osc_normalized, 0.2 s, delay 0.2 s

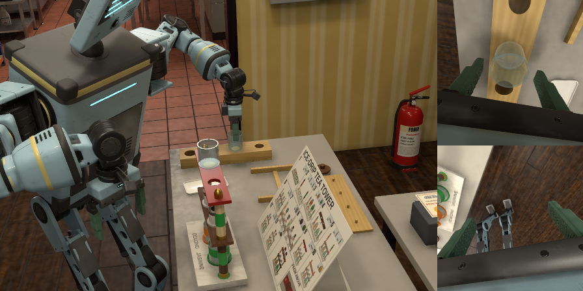R 420 -270 316, 0 0 -100, -10 -100 0, 110. L 153 532 112, -1 0 -100, 64 -77 -1, 78. Base. Camera 1239 -924 1055, -55 68 -48, 80 60 -6

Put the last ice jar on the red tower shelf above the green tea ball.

[0.000, 0.000, 0.000, 0.000, 0.000, 0.000, -1.00, 0.000, 0.000, -0.030, 0.000, 0.000, 0.000, -0.41, 0.000, 0.000, 0.000]
